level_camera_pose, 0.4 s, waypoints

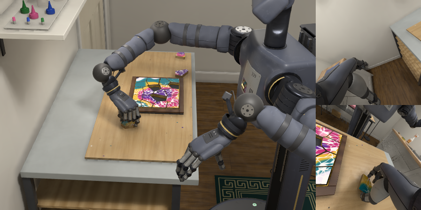R -103 996 1423, 1 100 0, 86 0 -51, 33, tips 15 14 124, 15 79 125, 6 44 74, -10 41 66, -21 39 60. L 125 788 904, 0 100 0, 98 0 20, 96, tips 15 12 123, 21 -106 124, 4 -106 125, -13 -107 122, -28 -104 102. Base. Camera 1867, 1 54 84, 100 -1 0
R474749606501600500586500449033t500500500i500500500m500500500r500500500l500500500 L531697476500600500598500520096t500500500i500500500m500500500r500500500l500500500 B500500500

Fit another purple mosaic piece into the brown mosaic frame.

R474749606500600500586500449016t501506499i501493499l500499500
